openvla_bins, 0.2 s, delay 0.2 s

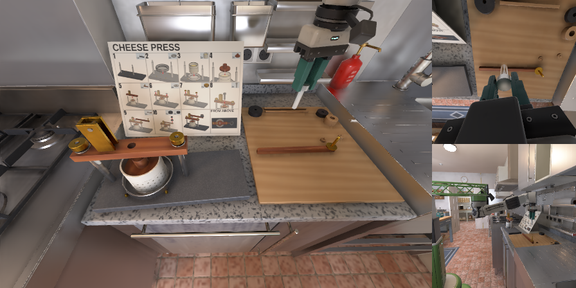R 228 -155 403, 0 66 75, 97 -19 17, 27. Base. Head -14 48. Camera 410, 0 -67 -74

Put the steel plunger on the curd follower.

95 133 115 128 109 106 46 128 128 128 128 128
